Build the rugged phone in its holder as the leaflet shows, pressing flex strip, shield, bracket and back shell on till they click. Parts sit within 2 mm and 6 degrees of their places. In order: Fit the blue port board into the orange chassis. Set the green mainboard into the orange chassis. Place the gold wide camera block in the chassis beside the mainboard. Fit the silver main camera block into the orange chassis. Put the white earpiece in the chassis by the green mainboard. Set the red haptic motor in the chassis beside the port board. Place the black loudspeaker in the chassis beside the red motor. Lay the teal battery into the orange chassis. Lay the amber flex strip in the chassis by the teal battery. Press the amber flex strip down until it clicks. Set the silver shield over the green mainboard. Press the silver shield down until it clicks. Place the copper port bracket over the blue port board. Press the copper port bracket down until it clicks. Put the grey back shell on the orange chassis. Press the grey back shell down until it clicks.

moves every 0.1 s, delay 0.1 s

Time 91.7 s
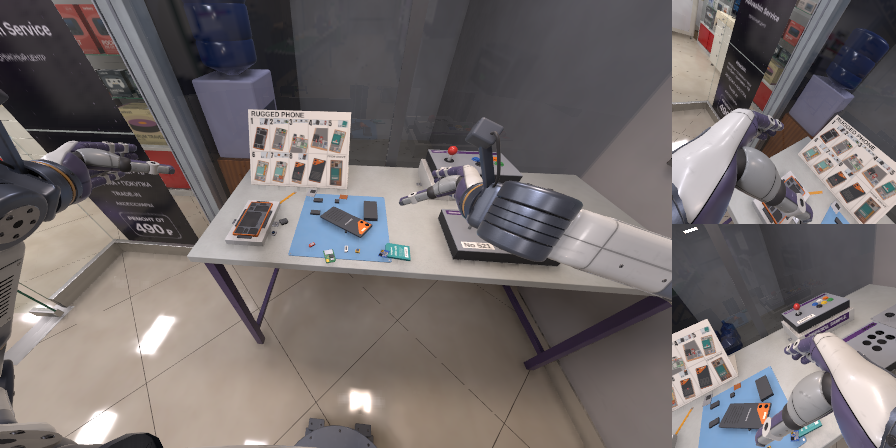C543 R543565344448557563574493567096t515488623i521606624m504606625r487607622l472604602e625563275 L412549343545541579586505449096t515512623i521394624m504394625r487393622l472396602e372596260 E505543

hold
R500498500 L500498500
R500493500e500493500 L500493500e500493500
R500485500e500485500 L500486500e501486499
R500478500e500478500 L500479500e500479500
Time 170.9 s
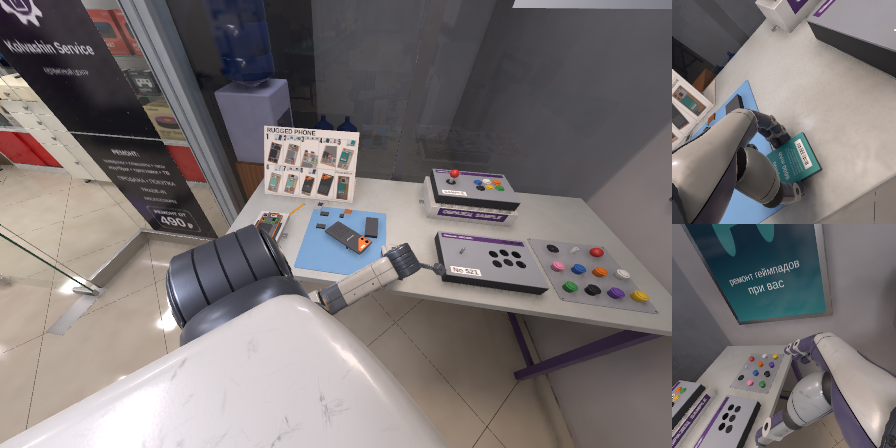C546 R617564265518557580598493482096t515488623i521606624m504606625r487607622l472604602e613562158 L547665354496600502476501403053t515488625i524420626m506420625r490459561l479460555e468636298 E557546

L501482501
L498472501
L485468505500505501500
L470471510499511501500
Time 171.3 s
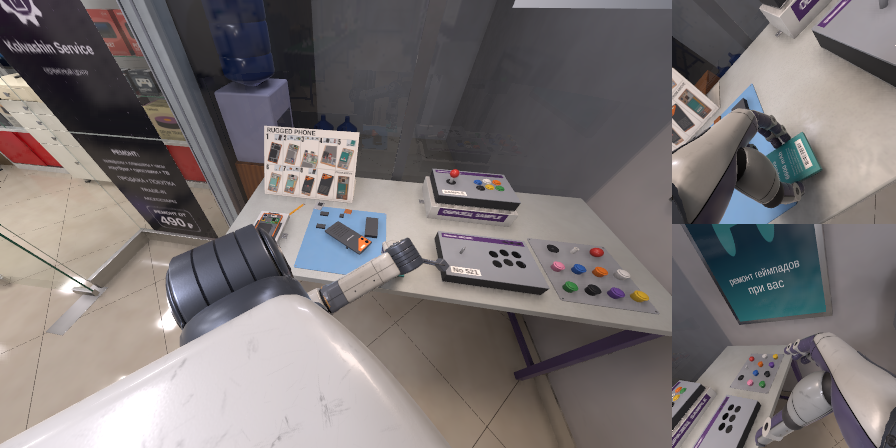C546 R617564265518557580598493482096t515488623i521606624m504606625r487607622l472604602e613562157 L546657355496600502475501403053t515488625i524420626m506420625r490459561l479460555e468636301 E557546

L456482515499515500500
L450493518499518500500e438484513
L447499518500519500500e433478510
L448499518500519500500e435473506
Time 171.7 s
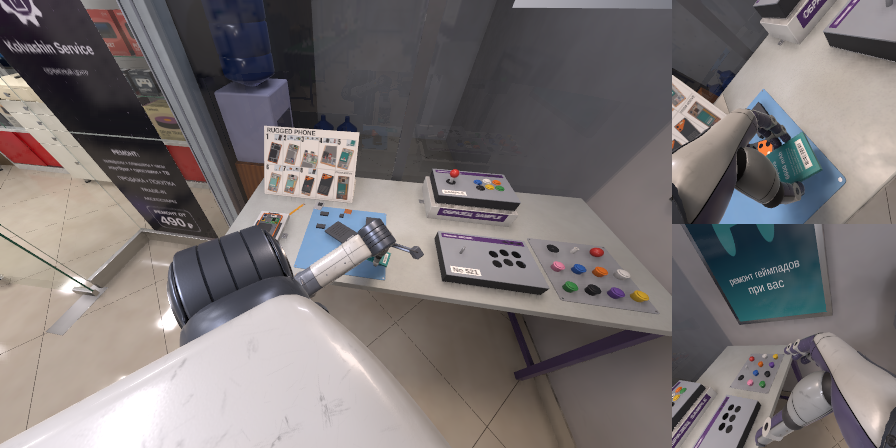C546 R617564265518557580598493483096t515488623i521606624m504606625r487607622l472604602e613562157 L529651361495600502454500411053t515488625i524420626m506420625r490459561l479460555e445629306 E557546

L449499517499518500500
L449500518499518500500
L448500518500518500500
L448500518500519500500
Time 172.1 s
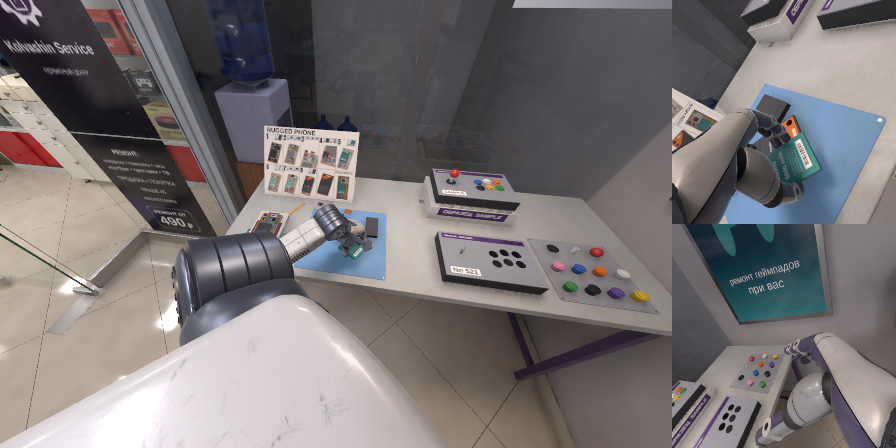C546 R617564265518557580598493483096t515488623i521606624m504606625r487607622l472604602e613562157 L507651369496600503432499427053t515488625i524420626m506420625r490459561l479460555e421616306 E557546

L448500517499519500500
L448500518499519501500
L448500518500519501500e475469498
L449500518500518500500e483477497
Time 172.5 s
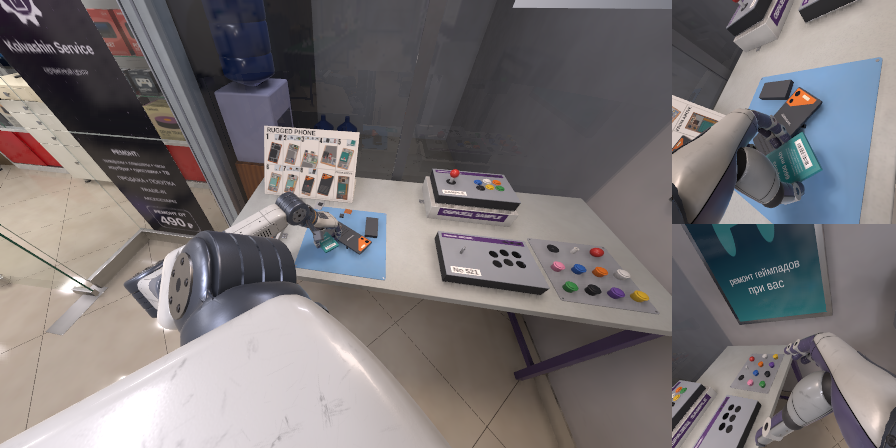C546 R617564265518557580598493483096t515488623i521606624m504606625r487607622l472604602e613562157 L485650376496600503415498448053t515488625i524420626m506420625r490459561l479460555e407600306 E557546

L448499518500518500500e488483499
L448499518500519500500
L448500517499519501500
L449500518499519501500
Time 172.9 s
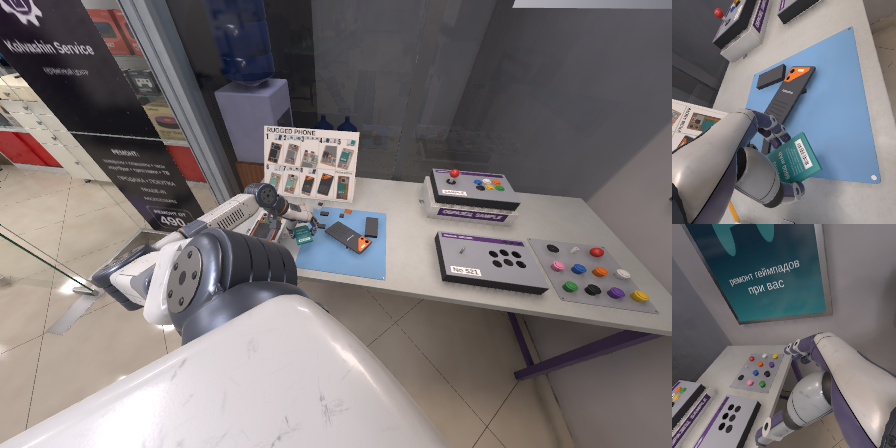C546 R617564265518557580598493483096t515488623i521606624m504606625r487607622l472604602e613562158 L464650384497600504404498472053t515488625i524420626m506420625r490459561l479460555e403594307 E557546

L448500518500520501500
L448500518500520501500
L448501518500519501500
L452503517500518501500
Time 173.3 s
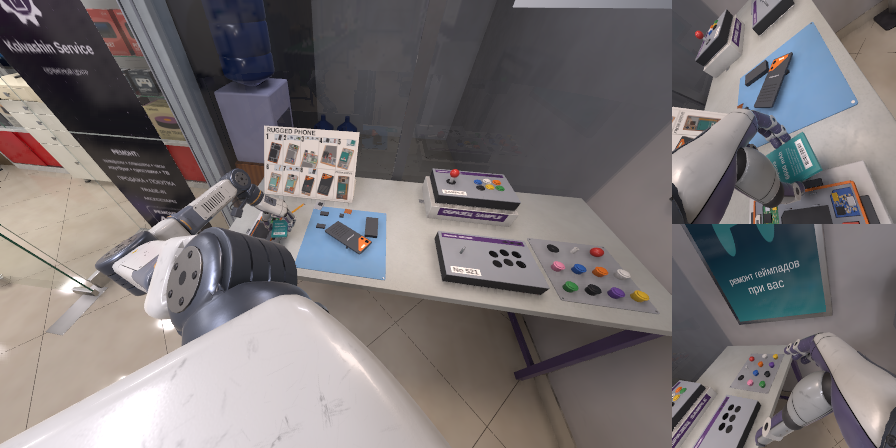C546 R617564265518557580598493482096t515488623i521606624m504606625r487607622l472604602e613562158 L442650391498600505400498499053t515488625i524420626m506420625r490459561l479460555e405591315 E557546

L462510513500514501500
L475516509500509501500
L488513504
L496505502500502501500
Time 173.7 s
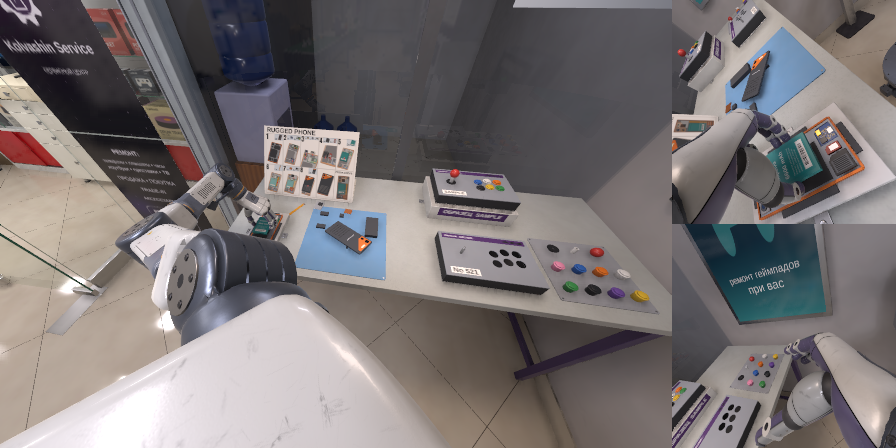C546 R617564265518557580598493482096t515488623i521606624m504606625r487607622l472604602e613562157 L428655396499600505401498516053t515488625i524420626m506420625r490459561l479460555e409589323 E557546

L500501499
hold
hold
hold
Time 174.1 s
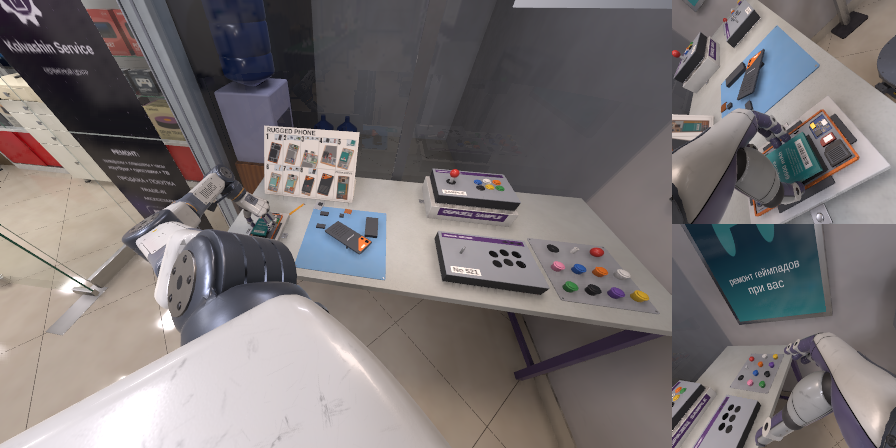C546 R617564265518557580598493482096t515488623i521606624m504606625r487607622l472604602e613562158 L428655396498600505402497517053t515488625i524420626m506420625r490459561l479460555e409589323 E557546

L499504500500499501500
L499507500499499501500
L500507499499500501500
L500504500
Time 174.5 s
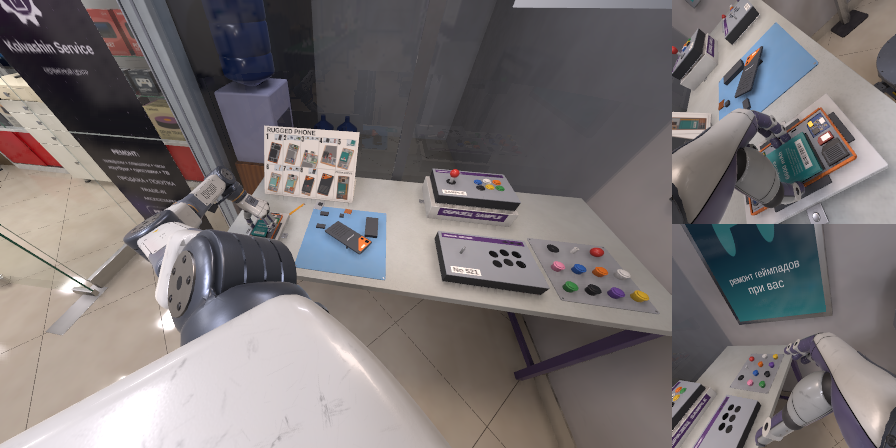C546 R617564265518557580598493482096t515488623i521606624m504606625r487607622l472604602e613562158 L427657396497600504401496517053t515488625i524420626m506420625r490459561l479460555e410590324 E557546

L500502500
hold
L501501499
Lt501495500i499502500m500502500
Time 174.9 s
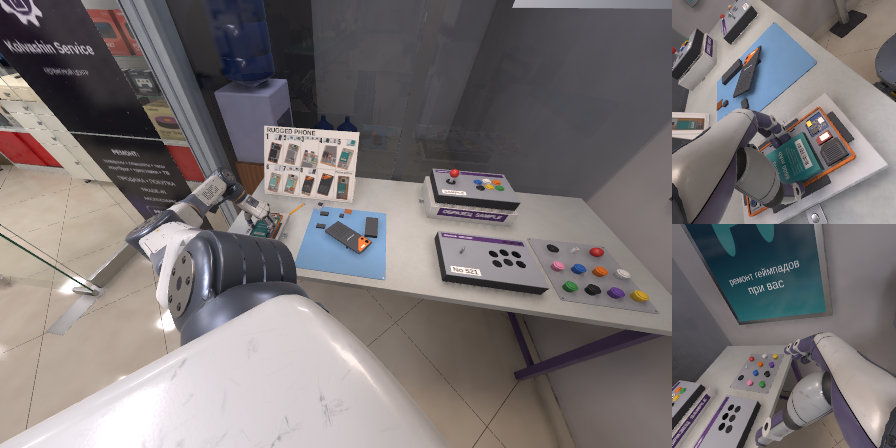C546 R617564265518557580598493482096t515488623i521606624m504606625r487607622l472604602e613562158 L427658396497600504402496517053t515488625i524420626m506420625r490459561l479460555e410590324 E557546

L500501499
L500501499500500499500t501496500
Lt500499500i500501500m500501500
Lt499501500i501499500m500499500
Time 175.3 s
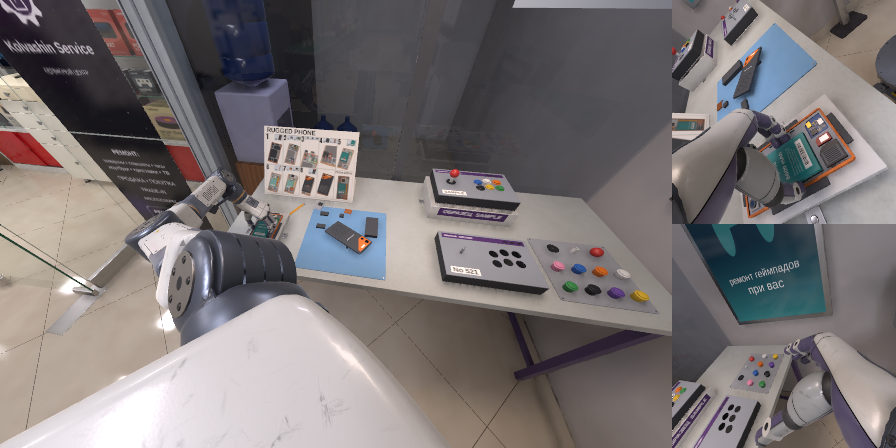C546 R617564265518557580598493482096t515488623i521606624m504606625r487607622l472604602e613562158 L428658395498600504401497517053t516488625i523420626m506420625r490459561l479460555e410590324 E557546

Lt499503500i501496500m500496500
L500501500t500504500i500495500m500495500
Lt500503500
Lt500501500
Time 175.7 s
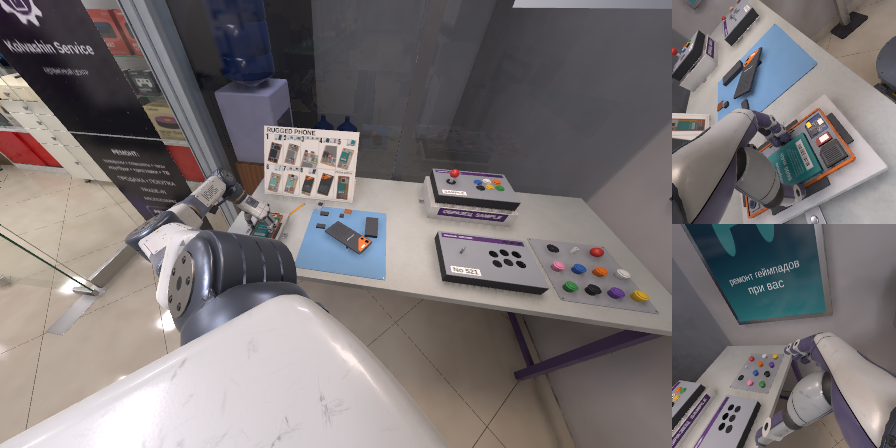C546 R617564265518557580598493482096t515488623i521606624m504606625r487607622l472604602e613562158 L428658395498600504401497517061t515492625i523417625m506415625r490459561l479460555e410590324 E557546

Li500497500
hold
Li501497500
Li501497500
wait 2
L500495500
L500491500t500507500i500490500m500493500r500500501l500500501
L503492497498500500500t500517499i499485500m500483500r500500502l500500502
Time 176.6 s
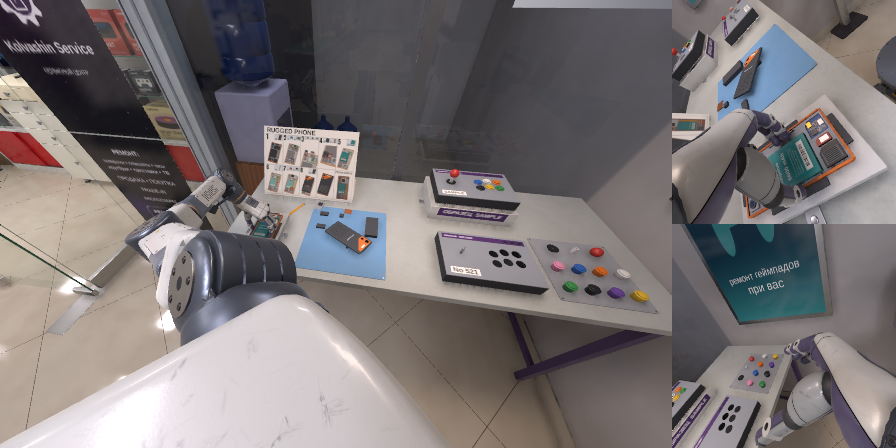C546 R617564265518557580598493482096t515488623i521606624m504606625r487607622l472604602e613562158 L428657395498600504401497517063t515492625i524414625m506415625r490459561l479460555e409590323 E557546

L506496493495500500500i499488500e498495501
L508499492494500500500i499493500r500500502l500500502
L508500492495500501500i500497500r500500502l500500502
L508500493495499501500m500499500r500500502
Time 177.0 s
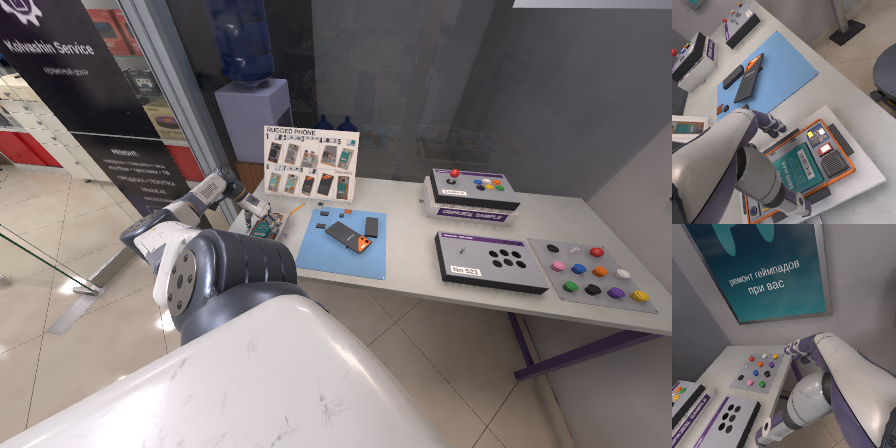C546 R617564265518557580598493482096t515488623i521606624m504606625r487607622l472604602e613562158 L430655392498600498401498517095t515509624i523399626m506399626r490459564l478460558e409588323 E557546

L508500492494499500500r500500502
L508500492494500500500
L508500492494500500500
L508500492495500500500
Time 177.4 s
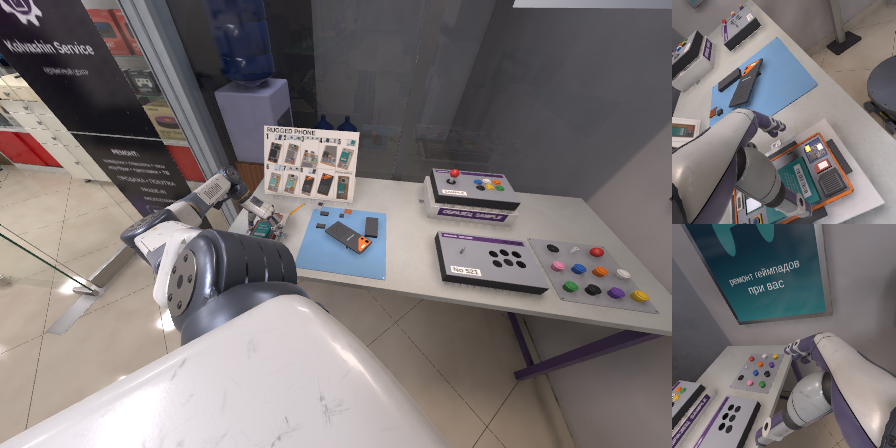C546 R617564265518557580598493482096t515488623i521606624m504606625r487607622l472604602e613562158 L433655389497599490401498517096t515509624i524398625m506398626r490459566l478460559e409589324 E557546

L508499492495500500500
L508500492494500500500
L508500492494500500500
L508500492494500500500
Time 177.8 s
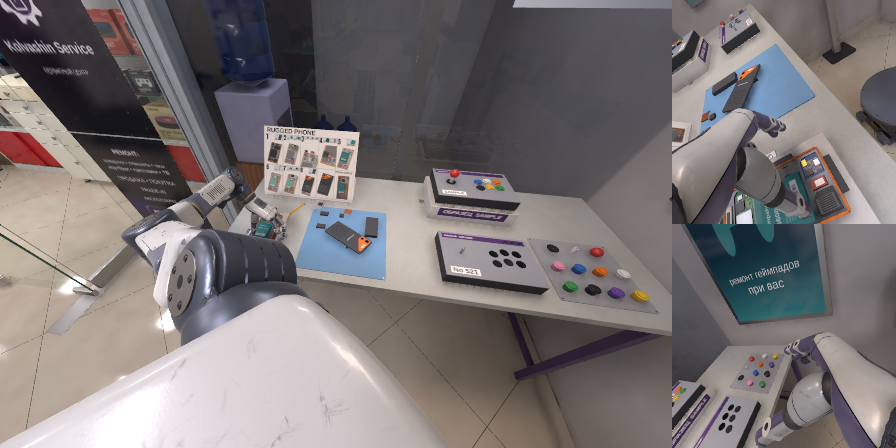C546 R617564265518557580598493482096t515488623i521606624m504606625r487607622l472604602e613562158 L437655385497598482401500517096t515509624i524398625m506398626r490459566l478460559e409589324 E557546

L508500492495500501500
L505502495497500501500
L502504498499500500500
L500505500
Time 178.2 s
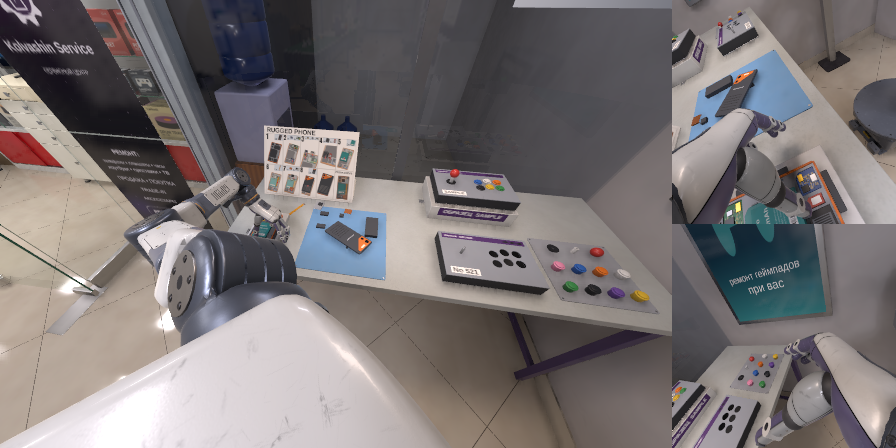C546 R617564265518557580598493482096t515488623i521606624m504606625r487607622l472604602e613562158 L439655382496597476401500517096t515509624i524398625m506398626r490459566l478460559e410589324 E557546

L500505500
L500504500
hold
L500500501
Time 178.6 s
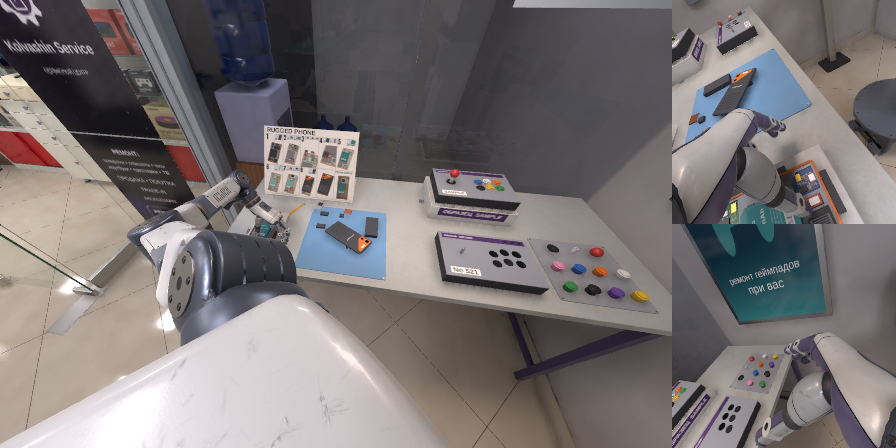C546 R617564265518557580598493482096t515488623i521606624m504606625r487607622l472604602e613562158 L439657382496597476401500517096t515509624i524398625m506398626r490459566l478460559e410590324 E557546

L500499502
L500500503
L500500503
L500500502
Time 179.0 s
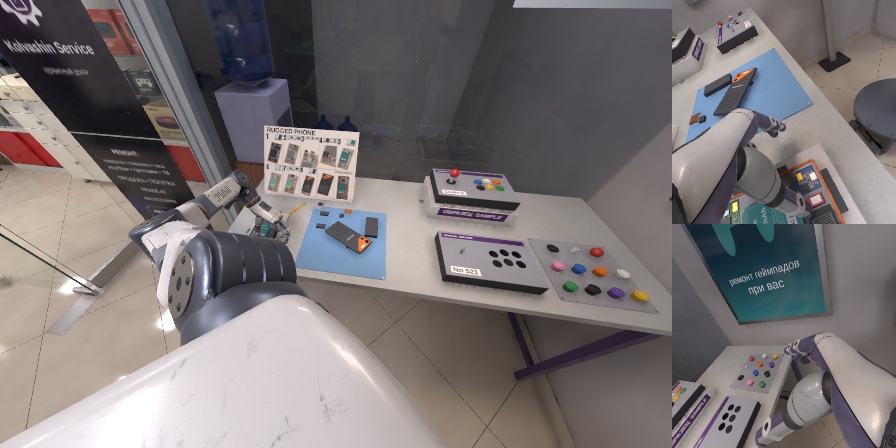C546 R617564265518557580598493482096t515488623i521606624m504606625r487607622l472604602e613562158 L439657383496597476401500517096t515509624i524398625m506398626r490459566l478460559e411590326 E557546

hold
L500500499
L500499499
L500495499
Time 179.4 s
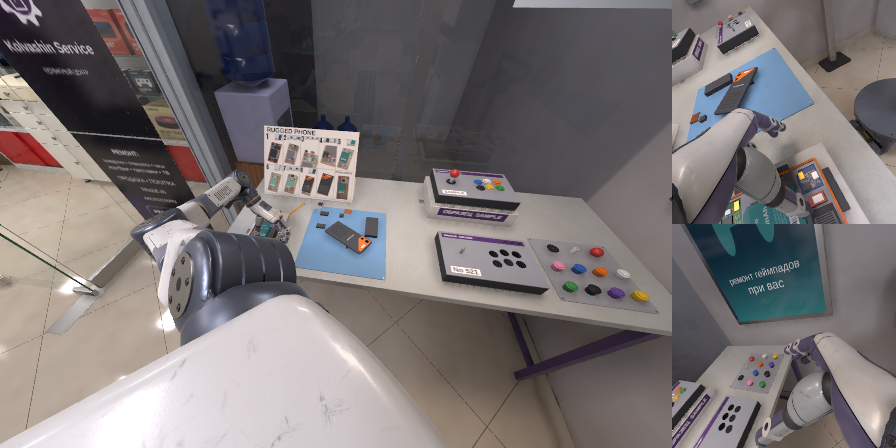C546 R617564265518557580598493482096t515488623i521606624m504606625r487607622l472604602e613562158 L439657383496597476401500517096t515509624i524398625m506398626r490459566l478460559e411590325 E557546

L499490500
L496487503
L495486506e499490505
L496491504
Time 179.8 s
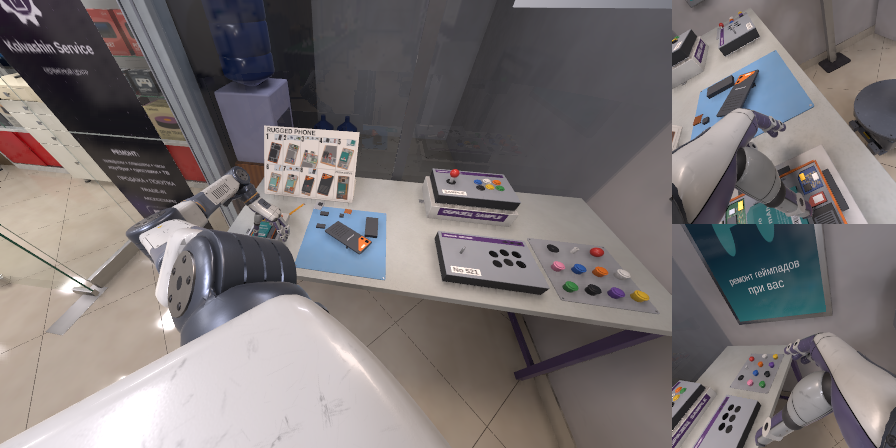C546 R617564265518557580598493482096t515488623i521606624m504606625r487607622l472604602e613562158 L438653384496597477401500517096t515509624i524398625m506398626r490459566l478460559e410587326 E557546

L498496502
hold
hold
hold
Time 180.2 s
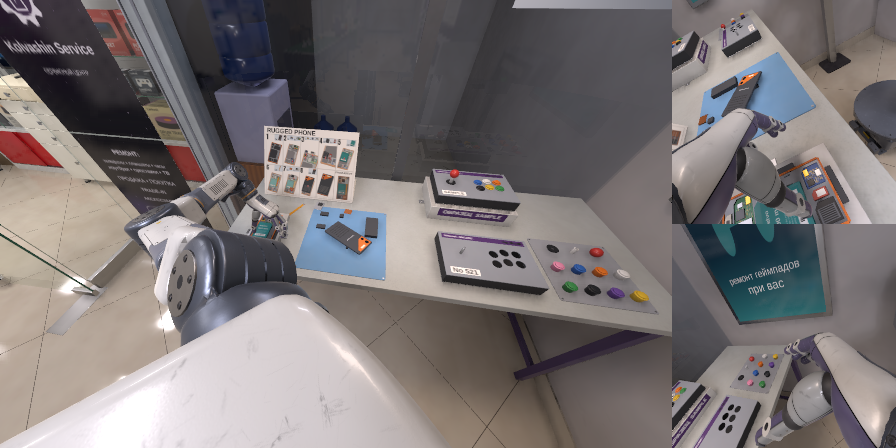C546 R617564265518557580598493482096t515488623i521606624m504606625r487607622l472604602e613562158 L438651385496597476401500517096t515509624i524398625m506398626r490459566l478460559e410587326 E557546

Lm500501500
Li498499500m499514499
Lt500502500i495498499m498543484
Lt500503499i493497498m499554461
Li494497498m501540454
Lm502517466
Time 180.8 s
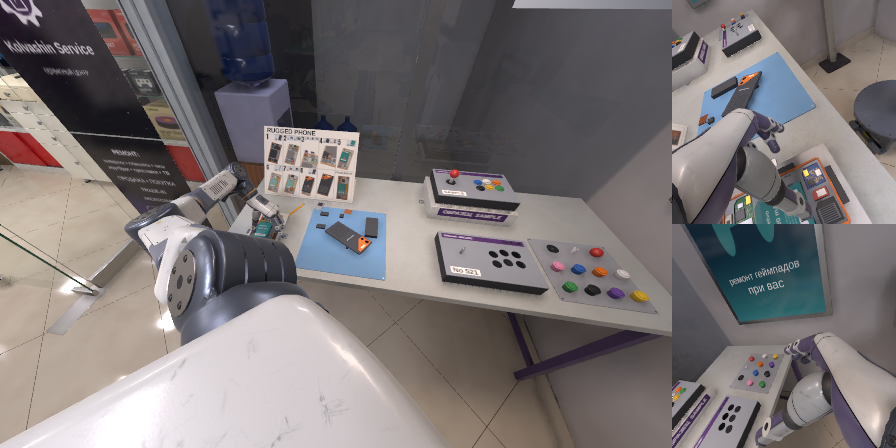C546 R617564265518557580598493482096t515488623i521606624m504606625r487607622l472604602e613562158 L438651385496597476401500517073t515512623i518398625m505449599r490459566l478460559e410587326 E557546

hold
Lm500501495
Lm500500498
hold
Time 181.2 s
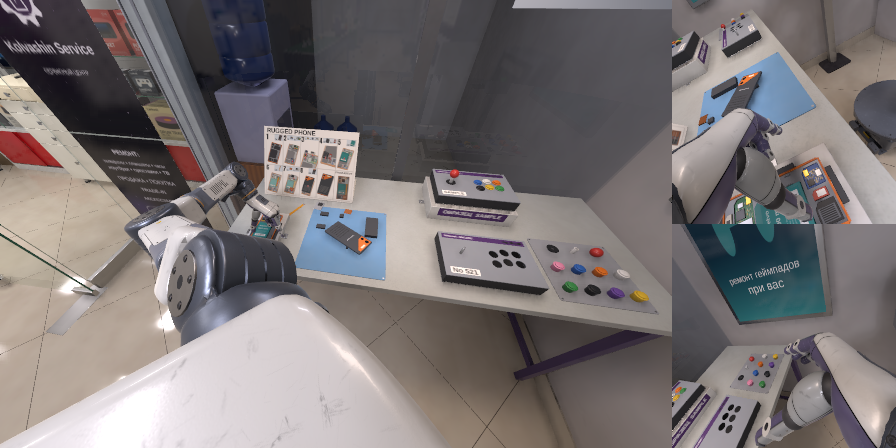C546 R617564265518557580598493482096t515488623i521606624m504606625r487607622l472604602e613562158 L438651385496597476401500517069t515512623i516399625m506457575r490459566l478460559e410587326 E557546

hold
L502501507500488500500t500492501i500503500
L504502515501474500500t500484500i499511500
L507503522503461500500t500484498
L508504525503452501500t500487492e489513472
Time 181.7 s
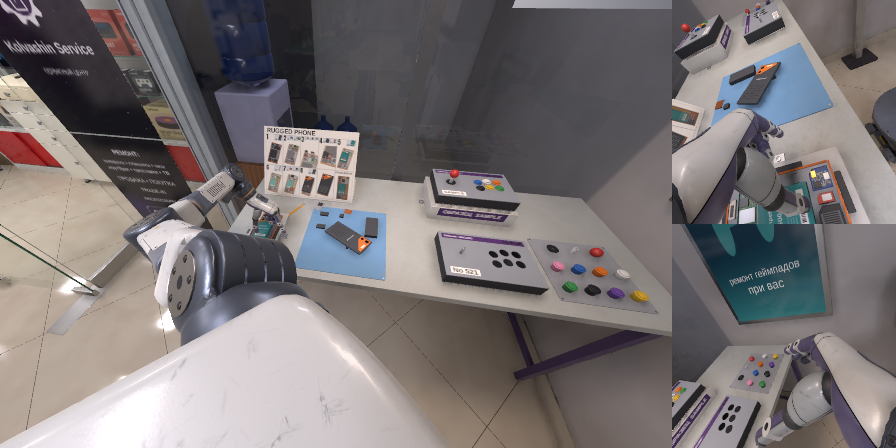C546 R617564265518557580598493482096t515488623i521606624m504606625r487607622l472604602e613562157 L440652390503597478401500485050t515498623i515410626m506457575r490459566l478460559e409590322 E557546

L509504527503448502500t500487484i500507489e488510471
L509503528504448502500t500490486i501511482e489507473
L510503527504451502500t501488490i502510484e493508478
L510503525503454502500t501489496i501509491l501501501e503519482
